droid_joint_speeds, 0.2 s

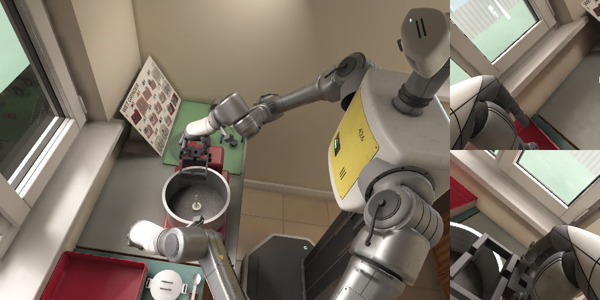R joints 31 26 -44 129 12 -106 57, 550 -104 310, 1 0 -100, 100 6 1, 26, tips 15 29 134, 26 71 135, 7 72 135, -11 47 60. L joints 32 57 -51 119 25 -55 52, 632 223 272, 17 -6 -98, -93 34 -18, 14, tips 15 -29 134, 16 -72 136, 7 -47 80, -11 -43 71. Torso joints 900. Base. Camera 433 550 1101, 2 -65 -76, -99 -12 8

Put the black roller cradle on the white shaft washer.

[0.18, -0.51, -0.47, -0.27, -0.32, -0.18, 0.29, 0.89, 0.000, 0.000, 0.000, 0.000, 0.000, 0.000, 0.000, 0.000, 0.000, 0.000, 0.000, 0.000, 0.00, 0.00, 0.00, 0.00, 0.00, 0.00, 0.00, 0.87, 0.000, 0.000, 0.000, 0.000, 0.000, 0.000, 0.000, 0.000, 0.000, 0.000, 0.000, 0.000, -0.002, 0.000, 0.000, 0.00]
